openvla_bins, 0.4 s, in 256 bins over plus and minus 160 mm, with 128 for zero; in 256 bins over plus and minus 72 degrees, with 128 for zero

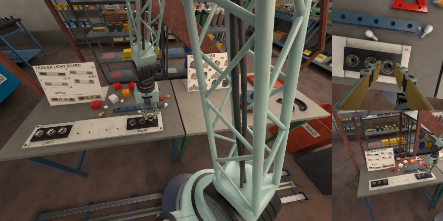R -106 34 738, -3 63 78, 99 -9 11, 43. Base. Camera 675, 0 -63 -77

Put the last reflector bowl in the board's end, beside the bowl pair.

133 135 135 128 128 128 49 128 128 128
